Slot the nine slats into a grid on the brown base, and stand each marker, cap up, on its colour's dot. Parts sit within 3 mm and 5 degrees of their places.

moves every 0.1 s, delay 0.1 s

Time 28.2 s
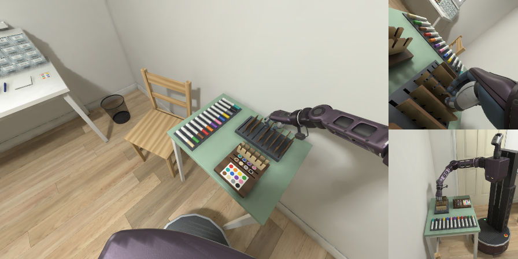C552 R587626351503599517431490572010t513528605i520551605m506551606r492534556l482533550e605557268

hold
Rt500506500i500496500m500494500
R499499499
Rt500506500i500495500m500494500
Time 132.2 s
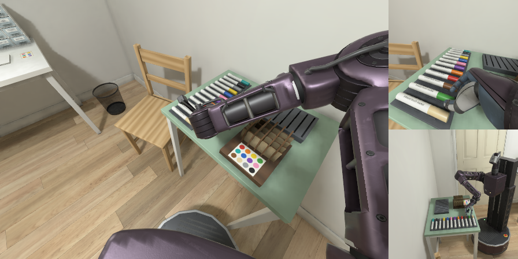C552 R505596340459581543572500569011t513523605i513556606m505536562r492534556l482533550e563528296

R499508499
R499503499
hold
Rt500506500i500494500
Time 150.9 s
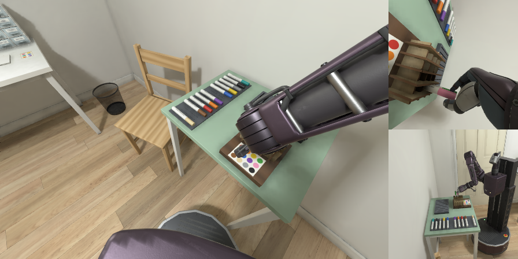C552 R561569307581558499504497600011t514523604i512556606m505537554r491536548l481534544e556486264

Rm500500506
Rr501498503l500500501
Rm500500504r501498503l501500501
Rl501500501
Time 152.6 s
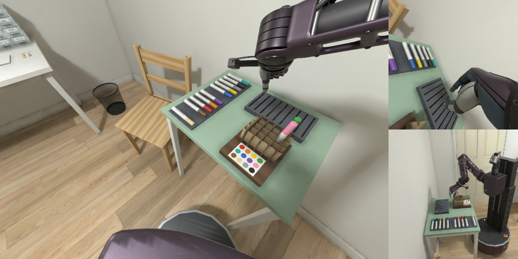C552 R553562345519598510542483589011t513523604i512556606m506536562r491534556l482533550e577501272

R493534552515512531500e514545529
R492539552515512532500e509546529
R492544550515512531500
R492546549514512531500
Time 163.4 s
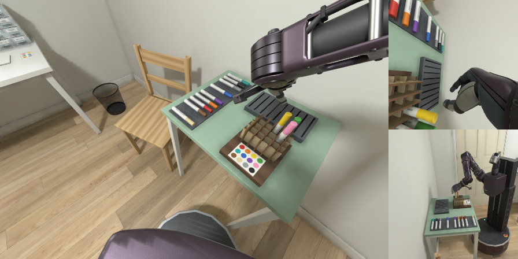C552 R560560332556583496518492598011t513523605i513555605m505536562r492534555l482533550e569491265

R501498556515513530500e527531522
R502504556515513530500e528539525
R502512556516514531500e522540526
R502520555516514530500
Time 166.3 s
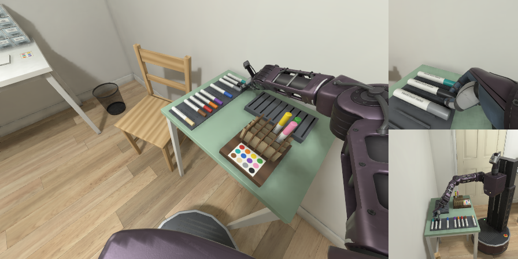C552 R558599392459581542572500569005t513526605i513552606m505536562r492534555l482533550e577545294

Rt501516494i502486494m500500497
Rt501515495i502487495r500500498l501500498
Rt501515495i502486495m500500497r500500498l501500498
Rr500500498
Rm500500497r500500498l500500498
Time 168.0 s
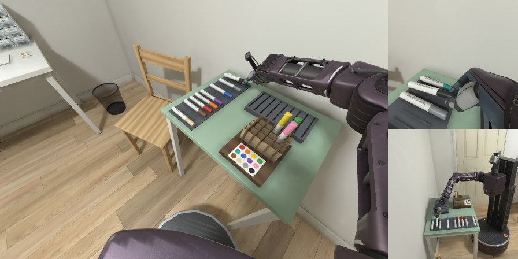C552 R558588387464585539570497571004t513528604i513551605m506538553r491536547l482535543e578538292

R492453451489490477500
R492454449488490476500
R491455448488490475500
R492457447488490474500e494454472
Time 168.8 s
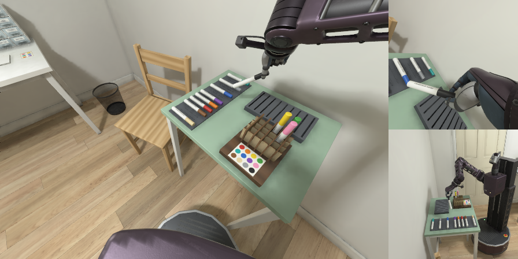C552 R554557348518598510542483589004t512528604i513551605m506538553r491536547l482535543e579503272

R489481436485488469500e472460466
R489487434485488469500e464460463
R490492434485488469500e461464462
R493497434485488469500e464472465
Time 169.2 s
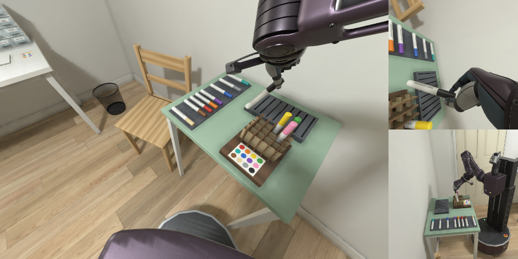C552 R552550324553585500520487597004t512528604i513551605m506538553r491536547l482535543e570488259

R497500439486489471500e471480470
R507506456489492479500e487489481
R515511475493496489500
R514510491
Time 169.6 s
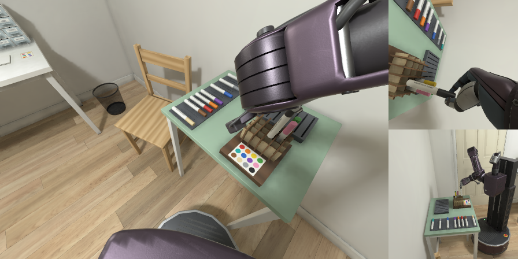C552 R554550305578563498505497600004t512528604i513551605m506538553r491536547l482535543e559480248

R507505497499500499500
hold
hold
hold
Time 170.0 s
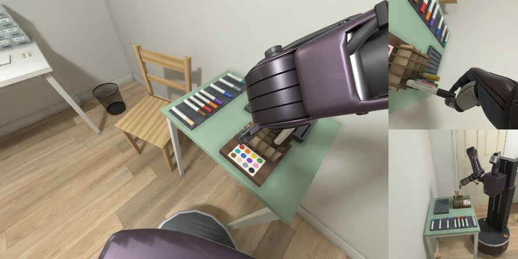C552 R556552303579561497504499600004t512528604i513551605m506538553r491536547l482535543e561480247

R499500501
hold
R500501502
hold
hold
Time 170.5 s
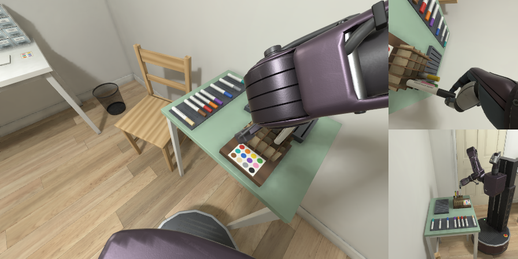C552 R557552303579561497504499600004t512528604i513551605m506538553r491536547l482535543e561480248

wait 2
R499500500500500499500
R500501500502500498500
R501503500503500497500
R501504499
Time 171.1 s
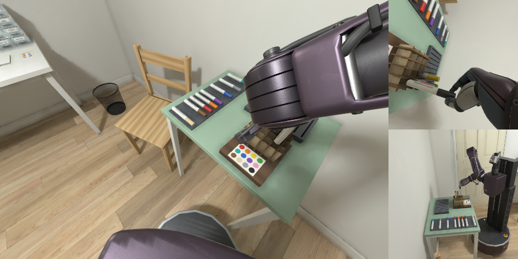C552 R557552303580560498504497600004t512528604i513551605m506538553r491536547l482535543e560480248

R500506500
R499506500
R499507500
R499506500
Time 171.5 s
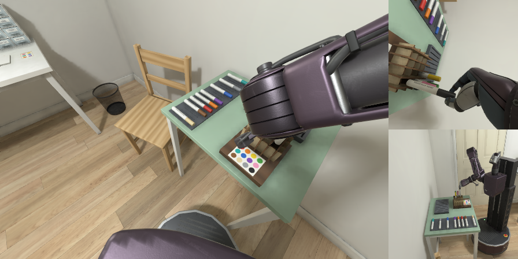C552 R557554303581559499504496600004t512528604i513551605m506538553r491536547l482535543e559481250

R499507500
R499506500
R499507500
R499506500
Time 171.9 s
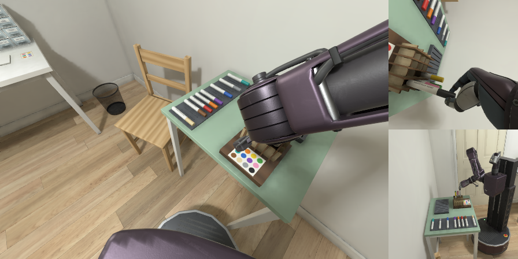C552 R557557303581559499504496600004t512528604i513551605m506538553r491536547l482535543e559481252

R499504500
hold
hold
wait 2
R498500500t503514495
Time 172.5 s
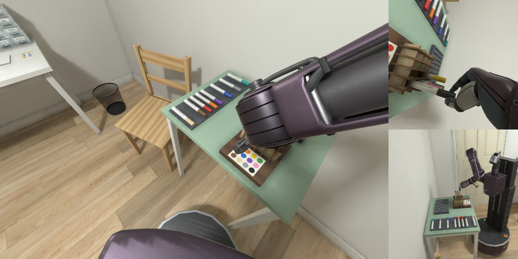C552 R557558303581559499504496600004t512528604i513551605m506538553r491536547l482535543e558482254

hold
hold
hold
R499501499
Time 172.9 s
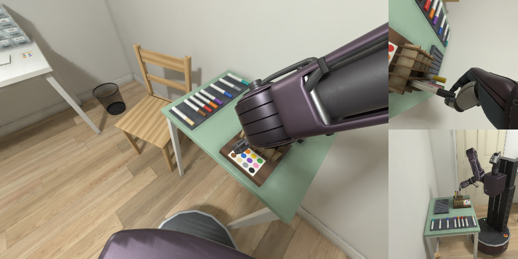C552 R557558303581559499504496600004t513528604i513551605m506538553r491536547l482535543e558482254

R499508500499500500500
R499515500
R499520501498500500500
R499520500498500500500
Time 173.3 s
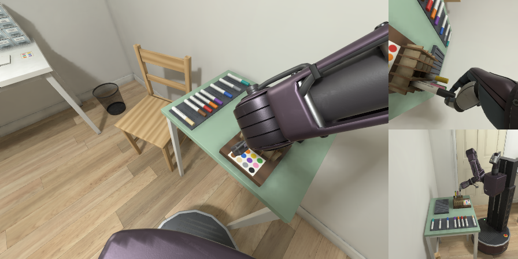C552 R557562303580559498504497600004t514528604i513551605m506538553r491536547l482535543e557483258

R499518501
R499513501e494505511
R499509501t500514496e491501506
R499506500t500511497i502489496e490499502
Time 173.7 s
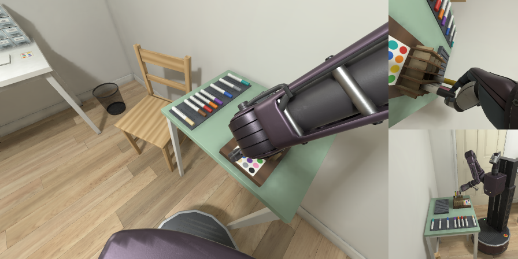C552 R557568303580559497504499600004t514528604i513551605m506538553r491536547l482535543e555485263

Rt500504499i500496499e493499501
Rt501499500i500501500
R499501500t501497500i500503500
Rt501497500
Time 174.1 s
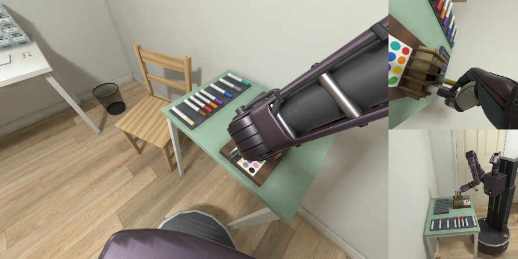C552 R557569303581559497504499600006t513526604i513553605m506538553r491536547l482535543e553485263

Ri500502500
Rm500500502r500500501l500500501
Rt500499500i500501500m500500503r500499504l500499503
Rm500499503r500499503l500499502
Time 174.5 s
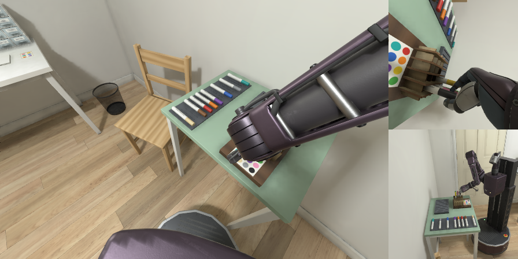C552 R557569303580559497504499600009t514524604i513555605m506538553r491536547l482535543e553485263

Rt499499500i500501500m500499506r500499505l501499504
Rm500500504r500499504l500500503
Rm500501503r500499504
Rm500500502r500500502l500500501
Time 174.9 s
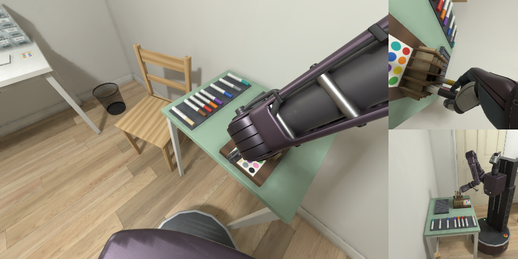C552 R557569303580559497504499600010t513523604i513556605m506536559r491534553l482534548e553485263

Rm500500502
Rr500500501l500500501
R499498500m500500501
R495488501500500502500
R490478505502502505500l501499500
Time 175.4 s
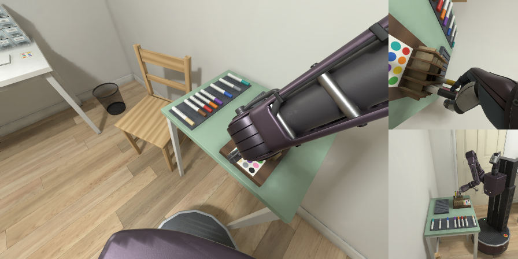C552 R557569303580559497504499600011t513523604i513556605m506537562r491534556l481534549e553485263

R486479518506505513500l501499501
R484488532510509522500
R483497542513511528500
R483500545514513530500e519512513
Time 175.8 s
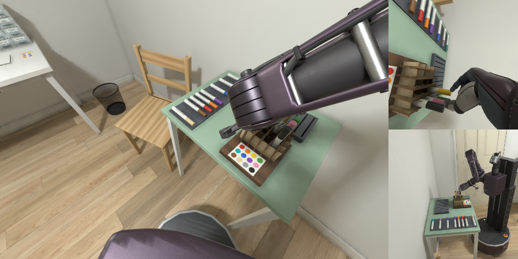C552 R552563311567574497513492599011t513523604i513556605m506537562r491534556l482533550e557484259

R483502544514512530500e516514516
R483505543514512531500e516516518
R483510543515512531500
R483515543515513531500e522529527
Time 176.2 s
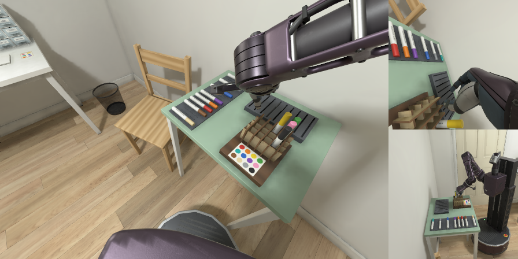C552 R544565328533594503533485593011t513523604i513556605m506537562r491534556l482533550e564489265

R483521543515513531500e524537530
R484526542515513531500
R484530542515512530500
R483533542515512530500
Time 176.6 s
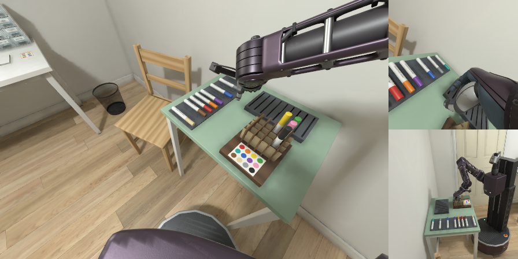C552 R537573344496598519555486583011t513523604i513556605m506537562r491534556l482533550e571501275

R482536541514512530500e514553531
R482538539514511529500e515561529
R487537529511509522500e515562523
R491534518507506514500e511551515
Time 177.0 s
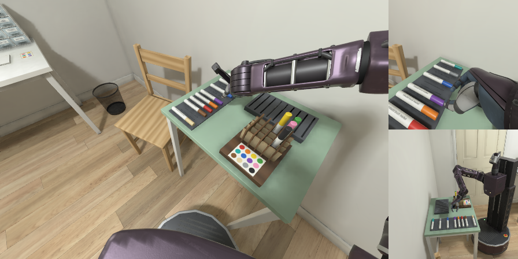C552 R530587361464585539571498571011t513523604i513556605m506537562r491534556l482533550e577525288

R495522507504503507500
hold
hold
hold
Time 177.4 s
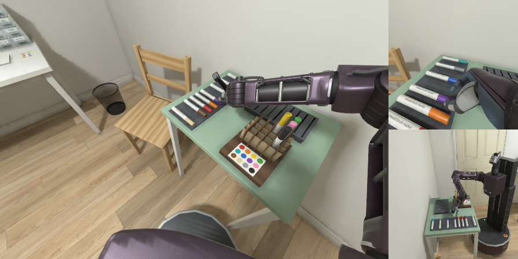C552 R528593363460581543573500569011t513523604i513556605m506537562r491534556l482533550e579533290

hold
R499506500
R499511499
R499515499
R499513499e502513502
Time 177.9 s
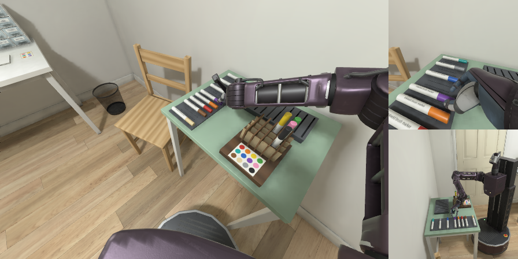C552 R529595363460581543573500569011t513523604i513556605m506537562r491534556l482533550e579534291

R498508499e501511502
R499504499
hold
R499500499500499500500t500504500i500495500
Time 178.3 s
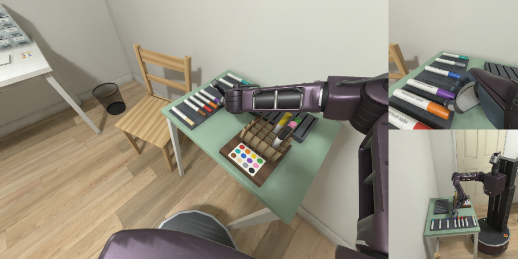C552 R528599363460581543573500569011t513523604i513556605m506537562r491534556l482533550e579538291

hold
Rt500504500i500495500
R499499500t500504500i501495500
Rt500503499i501496499
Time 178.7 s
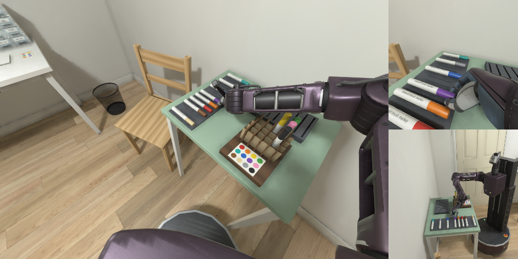C552 R528599363459581542572500569006t513526605i513552606m506537562r491534556l482533550e580538291

Rt500508497i501491497m500500499r500500498l500500499
Rt500511496i501490496m500500497l501500498
Rt500507498i500494498r500500497
Ri501495498m500500497l501500498
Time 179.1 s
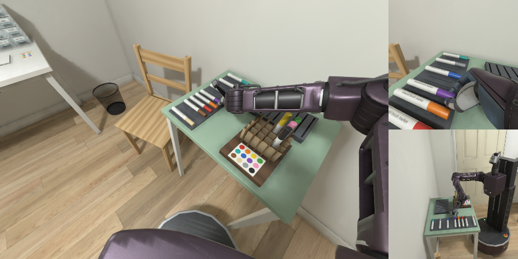C552 R528598363459581542572500569004t513527604i513551605m506537560r491534554l482533549e579538291

Rt501506499m500500497r500500498l500500498
Ri501494498r500500498l500500498
hold
Rm500500498r500500498l500501498
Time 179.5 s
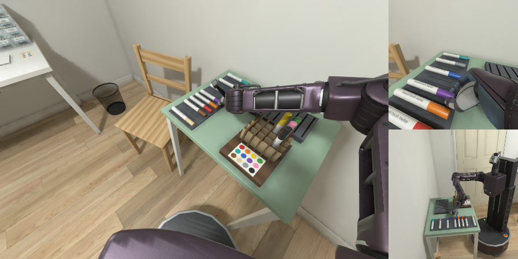C552 R528598363459581542572500569005t513527604i513551605m506537557r492533552l482533547e579538291

hold
R499492499
R500479498500500499500
R502462491497497493500r500501499e500468491
R506450481493494484500e498450484
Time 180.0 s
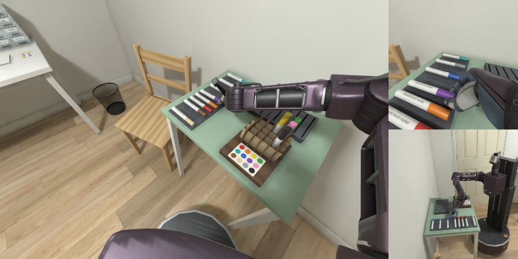C552 R528596363459581542572500569005t513527604i513551605m506537555r492533550l482534545e580536290

R509442471489490475500t501507498i501493498r500501499e494440478
R511441465487488471500t501508498i501492498m500501499r500501499l500501499e492441474
R512442463486487469500t501510497i502490497e489444471
R512445462485487468500t501511496i502489496m500501498r500501499l500501499e482443467
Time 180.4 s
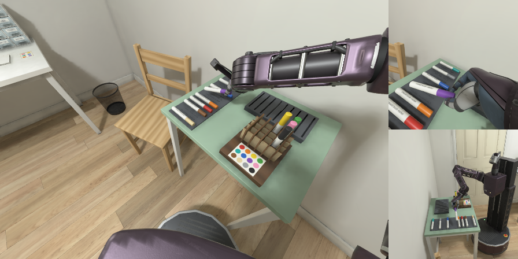C552 R532576354479593530563490577005t513527604i513551605m506537555r492535549l482534544e578517283

R512451461485487468500t501513496i502488496r500501499e475444465
R512458461485487468500t501514495i502486495r500501499l500500499e471448463
R512466461485487467500e468455464
R512474462485487467500e472466468
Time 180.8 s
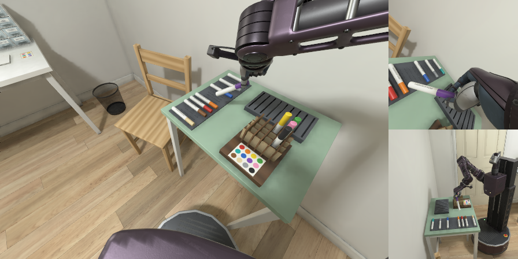C552 R539558339515598512543483589004t513527604i513551605m506538553r492536548l482535543e571496271

R512482462485488468500e478475474
R513488461485488468500e483482478
R514494461485488468500
R516498461485487468500
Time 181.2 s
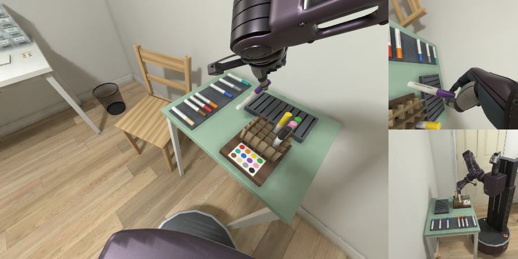C552 R545550325552585500521486597004t513528604i513551605m506538553r492536547l482535543e563486260

R519503467487489473500
R524509478492493482500e500496490
R522511490496498492500e501497493
R513507497t501509498i501491497r500500499
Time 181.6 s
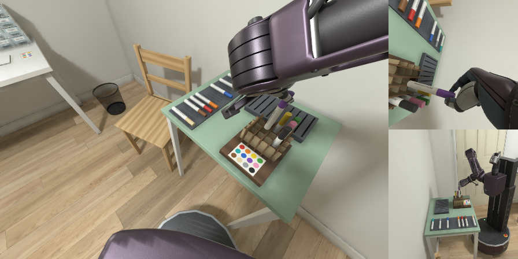C552 R553550313578562498504497600004t513528604i513551605m506538553r492536547l482535543e561483255

R503502499t501505499i500494498
Rm500499501r499500500l500500501
Rr500500501
hold
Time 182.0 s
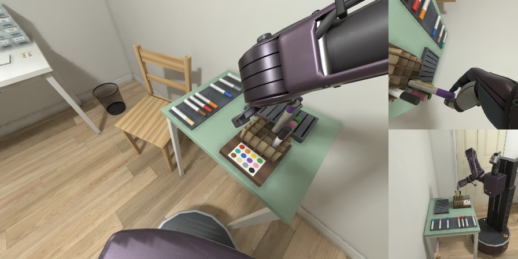C552 R557552311579561498504498600005t513527604i513551605m506538553r492536547l482535543e561482253

R500500500499500502500
R502500501498499503500
R502502500498499503500
R501504500
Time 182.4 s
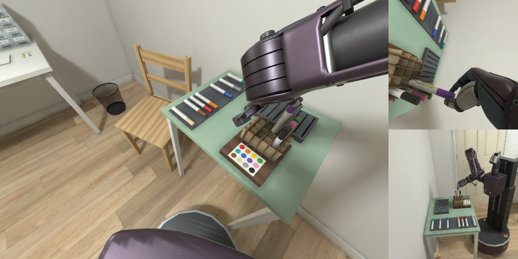C552 R557552312578563497504500600005t513527604i513551605m506537554r492536548l481535544e563483253

R499506500
R498506500
R499506500
R499506500
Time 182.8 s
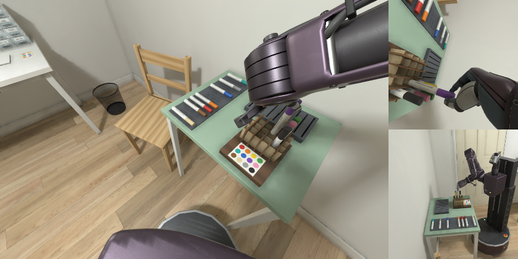C552 R557554312577563497504501600005t513527604i513551605m506537554r492536548l481535544e563483254

R499507500
R499507500
R499507500
R499505500
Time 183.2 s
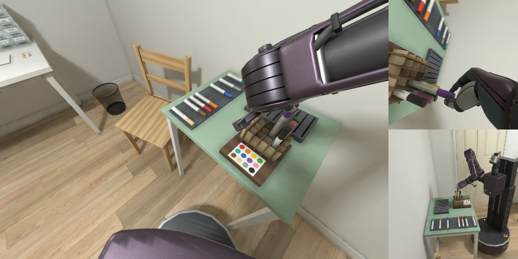C552 R557556312577563497504500600005t513527604i513551605m506537554r492536548l481535544e562484256

hold
hold
hold
R499507500
R499515500499500500500
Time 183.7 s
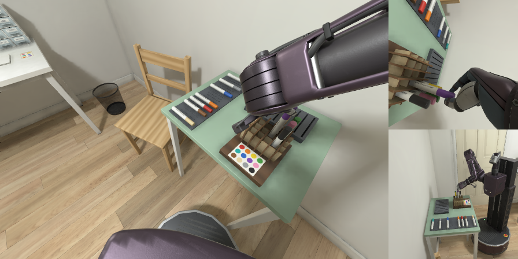C552 R557558312577563497504501600005t513527604i513551605m506537554r492536548l481535544e562484257

R499521500
R499521500
R499518500
R499514500
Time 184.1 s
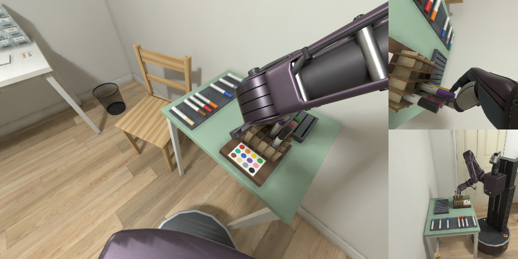C552 R557564312577563496504501600005t513527604i513551605m506537554r492536548l481535544e561486262

R499510500
R499506500t500505499i501496499m500500501
R499503500t500502500i500499500
R499501499499500500500t500499500i500501500m500500499
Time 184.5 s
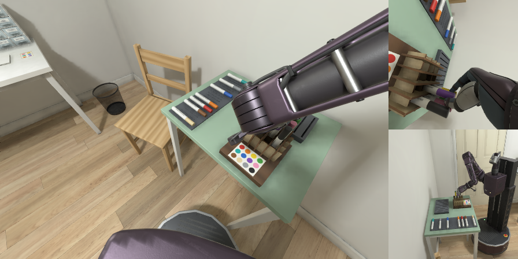C552 R557569312577563496504501600005t513526605i513551605m506537554r492536548l481535544e561488266

Rt501497500i500503500m500500499
R499500500t501496500
Ri500502500e497498499
Rt500499500i500502500m500499503r500498502l501499502
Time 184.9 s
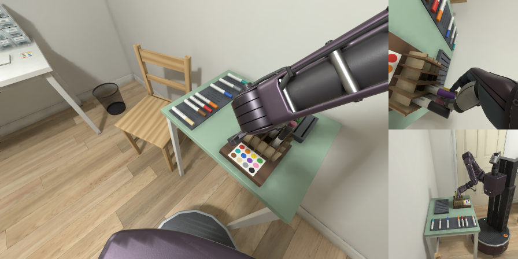C552 R557569311577563496504502600009t514524605i513554605m506537554r492536548l481535544e561489266

Rt499500500m499499506r500498503l500499503
Rm499499506r500499502l500499504
Rm500500502r500500502
Rm500500502r500501503
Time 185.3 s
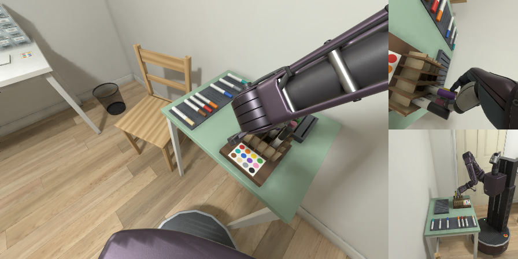C552 R557569312577563496504502600011t513523605i513556605m505536559r492534551l482534547e560488265

Rm500500502l500500501
Rr500500503l500500501
Rm500500502
R496494501501501501500m500501501r500499502l501499502
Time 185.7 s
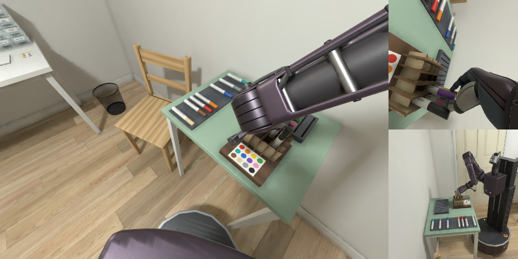C552 R557569312577563496504502600011t513523605i513556605m505536561r492534554l481534549e560488265

R492483502501501502500m500501501
R486480509504504508500
R482488519508508517500
R479500529512511525500
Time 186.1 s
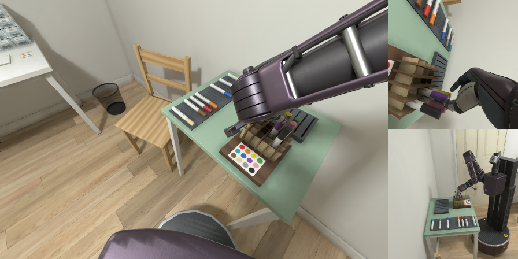C552 R554564314573568496507499600011t513523605i513556605m505536562r492534556l482533550e560487263

R479508533513512528500
R479510534514513529500e511515516
R479511533514513529500e510515516
R478513532515513529500
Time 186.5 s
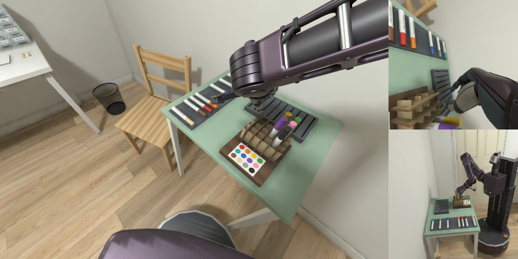C552 R544568327539592500528488595011t513523605i513556605m505537562r492534556l482533550e565492269

R478515532515513530500
R478518532515513530500
R479520532514513530500
R478523532514513529500e508528523
